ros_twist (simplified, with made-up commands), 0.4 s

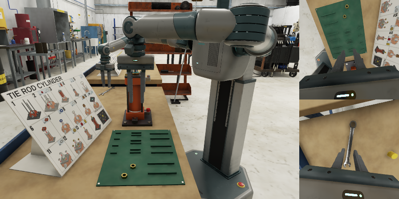R 483 -627 45, 0 0 -100, -66 76 0, 34. L 628 118 185, 0 0 -100, 83 -56 0, 31. Base. Camera 962 745 430, -50 -80 -33, -85 53 1

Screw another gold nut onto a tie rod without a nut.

right_twist: {linear: {x: 0.000, y: 0.000, z: 0.000}, angular: {x: 0.00, y: 0.00, z: 0.00}}
right_gripper: {position: 0.034}
left_twist: {linear: {x: 0.094, y: 0.143, z: -0.135}, angular: {x: 0.01, y: 0.01, z: 1.09}}
left_gripper: {position: 0.031}
cmd_vel: {linear: {x: 0.000, y: 0.000}, angular: {z: 0.000}}
